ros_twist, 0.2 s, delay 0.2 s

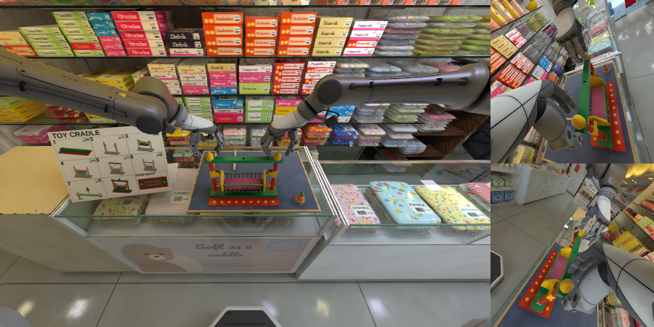R 579 -115 1125, 1 0 -100, 8 100 0, 47, tips 13 19 134, 26 82 135, 7 82 135, -11 44 71. L 581 127 1124, -1 1 -100, -52 85 1, 48, tips 13 -19 134, 26 -83 135, 6 -83 135, -11 -43 71. Base. Head 0 43. Camera 139 -1 1484, 73 0 -68, 0 -100 0

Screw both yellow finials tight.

right_twist: {linear: {x: -0.001, y: 0.007, z: -0.001}, angular: {x: -0.02, y: 0.00, z: 1.59}}
right_gripper: {position: 0.047}
right_thumb: {thumb_x: 0.000, thumb_y: 0.000, thumb_z: 0.000}
right_index: {index_x: 0.000, index_y: 0.000, index_z: 0.000}
right_middle: {middle_x: 0.000, middle_y: 0.000, middle_z: 0.000}
right_ring: {ring_x: 0.000, ring_y: 0.000, ring_z: 0.000}
left_twist: {linear: {x: 0.003, y: 0.012, z: -0.003}, angular: {x: 0.01, y: 0.01, z: 1.60}}
left_gripper: {position: 0.048}
left_thumb: {thumb_x: 0.000, thumb_y: 0.000, thumb_z: 0.000}
left_index: {index_x: 0.000, index_y: 0.000, index_z: 0.000}
left_middle: {middle_x: 0.000, middle_y: 0.000, middle_z: 0.000}
left_ring: {ring_x: 0.000, ring_y: 0.000, ring_z: 0.000}
cmd_vel: {linear: {x: 0.000, y: 0.000}, angular: {z: 0.00}}
head: {pan: 0.00, tilt: 0.00}
